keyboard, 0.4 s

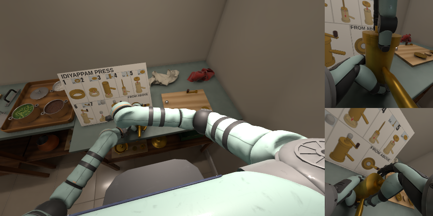R -120 542 318, 0 100 1, 20 -1 98, 72, tips 13 -3 104, 21 81 105, 6 82 105. L -108 645 315, 77 63 8, 10 1 -99, 53, tips 13 -8 104, 21 -69 105, 6 -78 105. Base. Head -13 54. Camera 661, 1 83 56, 100 -1 0

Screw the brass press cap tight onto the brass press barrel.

R> d1 f1 w1 q41 x1 L> x15
